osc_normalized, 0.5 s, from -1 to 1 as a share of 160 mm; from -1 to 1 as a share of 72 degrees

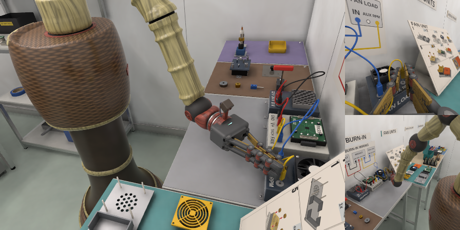R 576 -562 96, 50 -86 -6, -86 -51 2, 11. Base. Camera 351 -932 541, 1 81 -58, 99 -8 -10

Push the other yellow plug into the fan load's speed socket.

[-0.004, -0.001, -0.067, 0.000, 0.000, 0.000, 1.00, 0.000, 0.000, 0.000]
